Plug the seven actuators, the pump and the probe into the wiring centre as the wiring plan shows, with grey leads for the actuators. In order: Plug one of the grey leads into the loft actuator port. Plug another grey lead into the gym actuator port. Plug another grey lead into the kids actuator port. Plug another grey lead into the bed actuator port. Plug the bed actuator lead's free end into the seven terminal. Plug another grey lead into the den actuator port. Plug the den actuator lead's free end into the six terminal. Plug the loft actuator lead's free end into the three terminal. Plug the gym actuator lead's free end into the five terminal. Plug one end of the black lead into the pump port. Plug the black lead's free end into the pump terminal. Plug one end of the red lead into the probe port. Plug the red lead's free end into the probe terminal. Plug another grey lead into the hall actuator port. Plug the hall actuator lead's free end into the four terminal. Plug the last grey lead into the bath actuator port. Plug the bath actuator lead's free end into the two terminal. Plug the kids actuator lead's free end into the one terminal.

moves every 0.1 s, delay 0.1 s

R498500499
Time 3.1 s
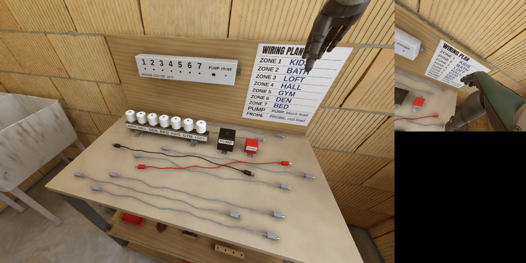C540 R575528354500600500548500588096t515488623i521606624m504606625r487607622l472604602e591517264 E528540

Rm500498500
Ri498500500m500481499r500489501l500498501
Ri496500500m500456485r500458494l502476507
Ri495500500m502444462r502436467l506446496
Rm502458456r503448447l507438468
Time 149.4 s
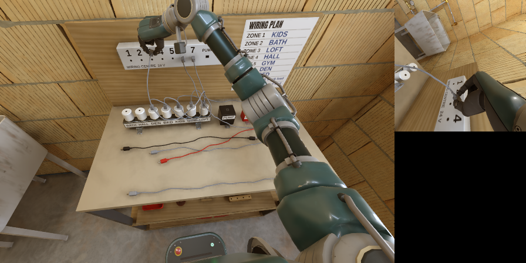C552 R460564392473582550404474491002t516534624i516559626m507544564r490543557l478542552e546570323 E491552

R493526503500495500500
R494522503500495500500
R496514502
R497505503
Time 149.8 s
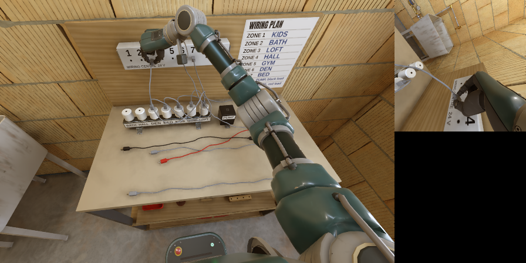C552 R458574393470583548405474485002t516534624i516559626m507544564r490543557l478542552e544574322 E491552

R498500504
R499499505
R499500506
R500500506
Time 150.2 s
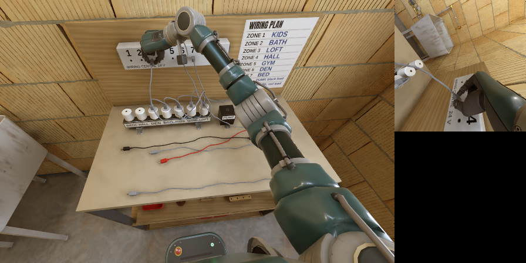C552 R457574397470583548405474485002t516535624i516559626m507544564r490543557l478542552e542573322 E491552

Rt500507498i501491497m500500501
Rt500509497i502489496
Rt500510497i502488496m500501499r499500499l500500499
Rt500512496i502487495
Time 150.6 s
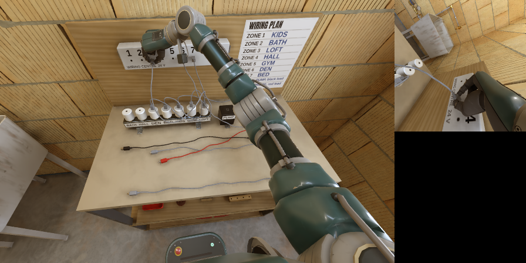C552 R458574397470583548405474485002t517535624i516559626m507545564r490543557l478542552e541572323 E491552

Rt500513496i502486495
Rt500514496i503485495r500500499
Rt500515495i503484494m500500499
R500501502t501521492i504478491
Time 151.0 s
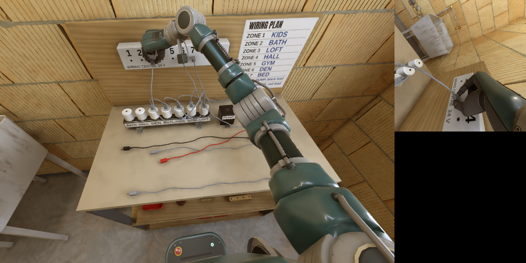C552 R458574397470583548405474485002t517535624i517559626m507545563r490543556l478542551e541572323 E491552

R499502505t501526489i504473487
R499502508
R500503510
R501504509i505473487
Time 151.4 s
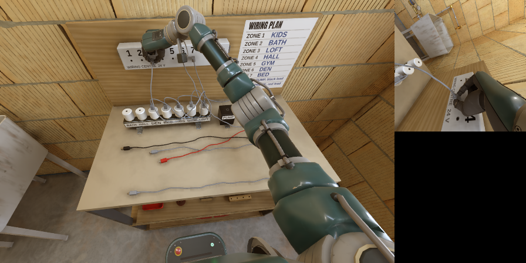C552 R457574400470583548405474485001t517536624i516558626m507545563r490543556l478542551e539571324 E491552

hold
hold
R500502503t499520492i503477490
R499501500t499508498i501491497
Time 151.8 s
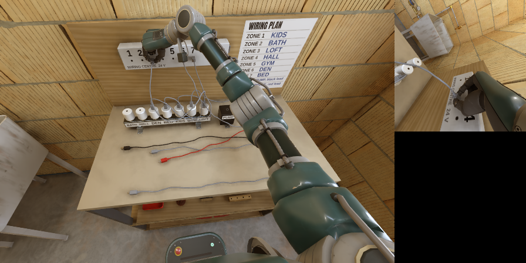C552 R457574400470582548405474485001t519536624i518559626m507545563r490543556l478542551e539571324 E491552

R499501499t500499500i499500500
Rt499499500i497501500
R500501499t499498500i499501500
Rt499498500i499501499
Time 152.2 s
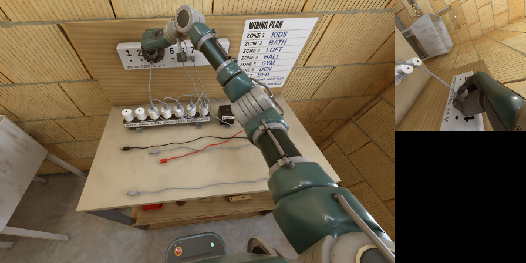C552 R457574399470583548405474485004t519535624i517562627m507545563r490543556l478542551e540571323 E491552

Rt499495500i499504499m500500501r500500501l500500501
Rt498496500m500499505r500499502l501498503
Rt498496500i499503499m499499506r500498506
Ri499500500m499500506r500499504l501499503
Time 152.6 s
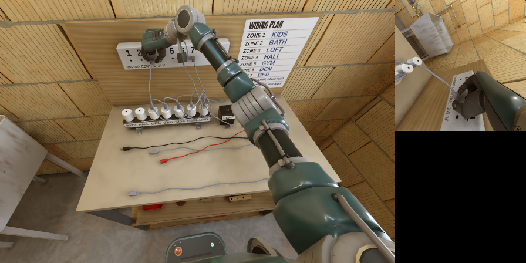C552 R457574399470583548404474485010t517530624i516566625m506544568r490541560l478540554e540571322 E491552

R499499497t498499500m500500502l500500502
Rm500500502r500500502l500500502
R499499498m500500502
Rr500500502l500500502
Rm500500502r500500502
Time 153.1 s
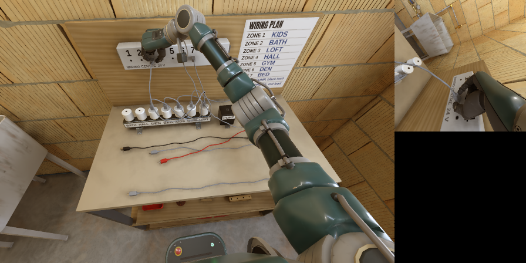C552 R457574399470583548404474485011t515529624i515565626m506544571r490541563l478540557e540571322 E491552

Rm500500502r500500502l501500502
R501494493t500494501i500505500m500500502r500500502
R505485484t500488501i500511500m500500502e513497501
R515479477500502500500t500488500i500511500r500499501l500500501
R526479475500505499500m500500501r500499501
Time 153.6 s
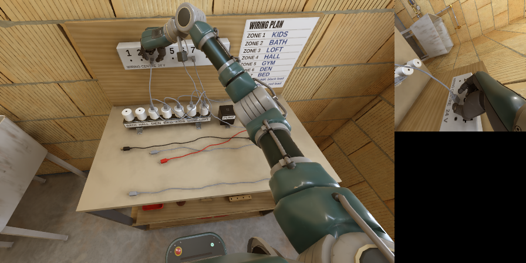C552 R459570395471582548404474486021t515522625i515572626m506544573r490541565l479540558e546571322 E491552

R537485478499509499500
R545491484498513498500
R549496489498515498500
R550499490498516498500
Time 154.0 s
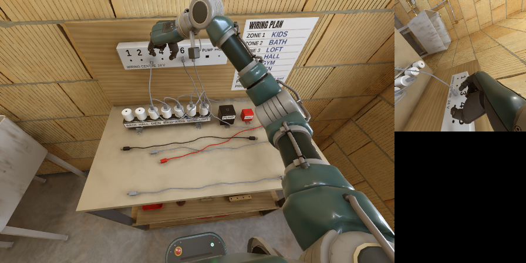C552 R476565387479584551403476500029t515517624i515577626m506544574r490540566l478540559e563573319 E491552

R550501491498516498500
R550504493498517498500
R549509497498517498500
R548514499498517498500
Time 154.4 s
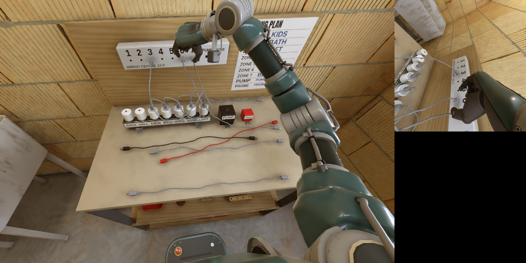C552 R500567385495585552406478527029t515516624i515577626m506544574r490540566l478540559e578575313 E491552

R547518502498517497500
R546521504498517497500
R544524506498517498500
R543526508499517498500
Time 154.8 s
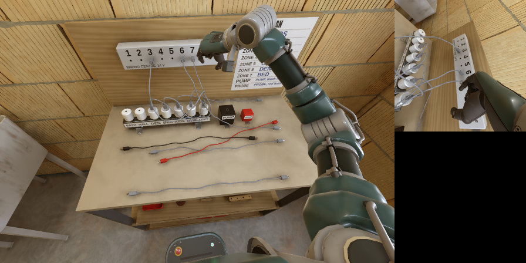C552 R518574386508587549414482547029t515516624i515577626m506544574r490540566l478540559e589578305 E491552

R542528510499516498500
R540530511498516498500
R539531511498516498500
R539531512499516497500
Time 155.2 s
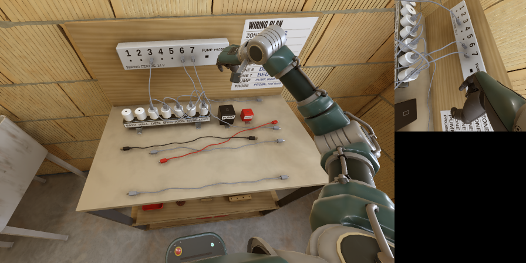C552 R537586391521588543427485567029t515516624i515577626m506544574r490540566l478540559e595582299 E491552

R540530512499516497500e509504490
R540529513498516498500e507503492
R541529513498516498500
R541528514499516498500
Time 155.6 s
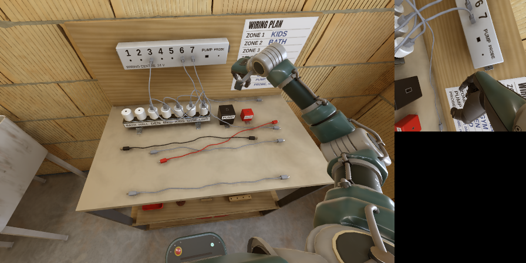C552 R557601397534588534446489584029t515516624i515577626m506544574r490540566l478540559e598583296 E491552

R541527514499516498500
R541526515499516498500
R542524516499516498500
R543524516499516498500
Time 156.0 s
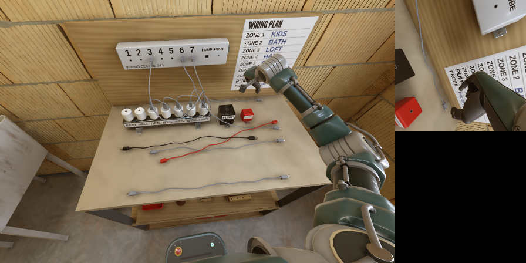C552 R573611403542587524464491593029t515516624i515577626m506544574r490540566l478540559e596586296 E491552

R542522517499516497500
R542521517499516497500
R537519515499514498500
R530515511499511499500
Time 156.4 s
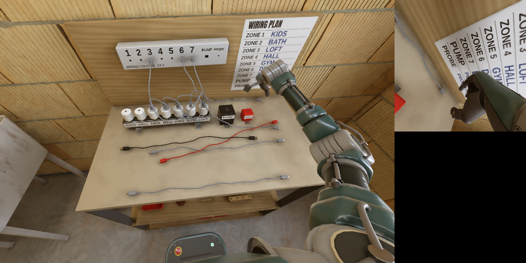C552 R593622410549587510489495599029t515516624i515577626m506544574r490540566l478540559e590586300 E491552

R518509507500507499500
R507503502
hold
hold
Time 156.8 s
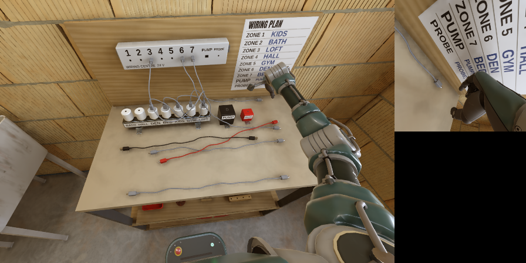C552 R598624412550586507495495600029t515516624i515577626m506544574r490540566l478540559e588586302 E491552

hold
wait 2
R499498500
hold
hold
